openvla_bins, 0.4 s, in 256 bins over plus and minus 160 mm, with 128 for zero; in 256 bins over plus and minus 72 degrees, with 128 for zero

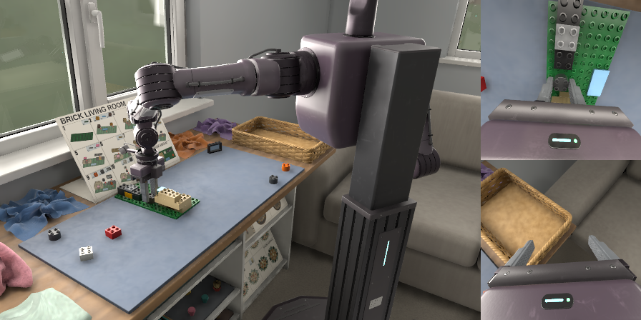R 401 -157 1667, -15 40 90, 98 -6 19, 110. L -291 114 1297, -3 91 41, 48 -35 81, 30. Base. Camera 683, 3 -91 -41

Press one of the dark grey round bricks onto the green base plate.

128 128 128 128 128 128 255 127 128 130 128 128 128 1 128 128 128
